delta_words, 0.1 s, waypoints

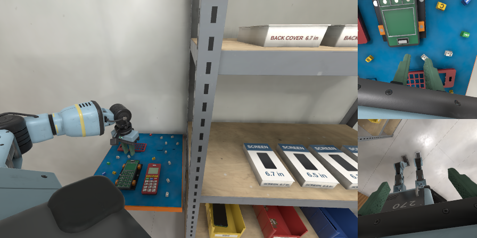R 224 190 -37, 0 100 -1, 78 0 -63, 110. L -237 494 505, -1 100 1, -94 -1 34, 26. Base. Head 39 32. Camera 548, 0 52 85, 100 0 0

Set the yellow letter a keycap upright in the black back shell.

R right 0 tipaway 0 L left 23 away 39 cw 20 B500500499 E498500
